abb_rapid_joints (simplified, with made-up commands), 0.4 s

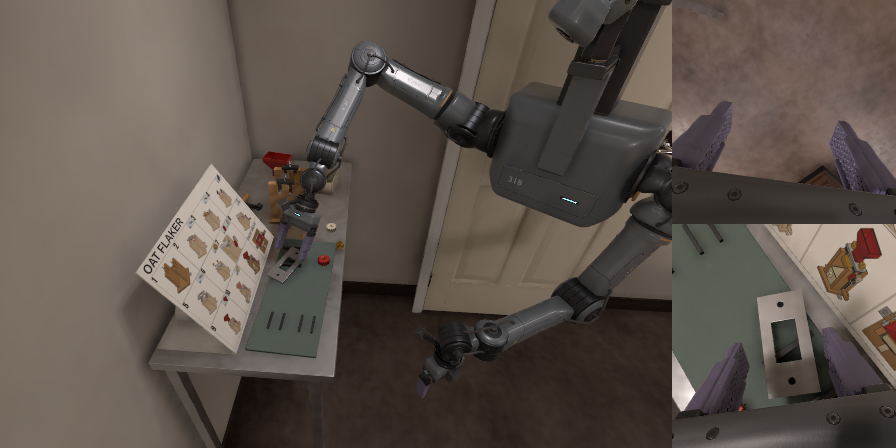R joints -34 123 1 105 -19 1 -64, 546 -476 919, 54 5 -84, 18 -98 6, 72. L joints 14 -9 -25 76 -24 -90 122, 460 -10 655, 2 -4 -100, -95 30 -3, 94. Torso joints 353. Base. Camera 1025 130 1623, -58 -52 -63, -67 74 0
T_ROB_R: MoveAbsJ [-33.7,123.2,0.9,105.3,-18.7,0.8,-64.4], v10, fine, tool0;
T_ROB_R: g_MoveTo 71.8;
T_ROB_L: MoveAbsJ [14.3,-8.6,-24.5,75.7,-23.6,-90.2,121.8], v10, fine, tool0;
T_ROB_L: g_MoveTo 94.0;
Set_torso [353.2];
Set_base [0.0,0.0,0.0];

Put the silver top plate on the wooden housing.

T_ROB_R: MoveAbsJ [-42.4,124.5,5.0,101.7,-15.4,-1.3,-64.2], v100, fine, tool0;
